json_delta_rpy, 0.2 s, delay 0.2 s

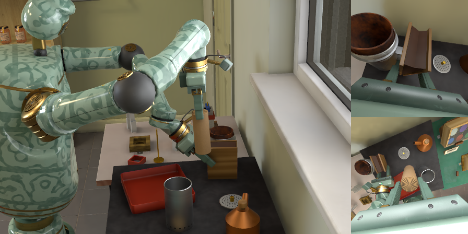R 494 -262 312, 5 -2 -100, -34 -94 0, 44. L 571 -120 79, 66 -24 -71, -34 -94 -1, 44. Base. Camera 90 -1549 885, 23 89 -40, 96 -27 -5

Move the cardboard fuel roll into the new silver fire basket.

{"right": {"position": {"x": -30.0, "y": -20.0, "z": -11.8}, "rotation": {"roll": 0.3, "pitch": 0.7, "yaw": 0.0}, "grip": 0.39}, "left": {"grip": 0.31}}
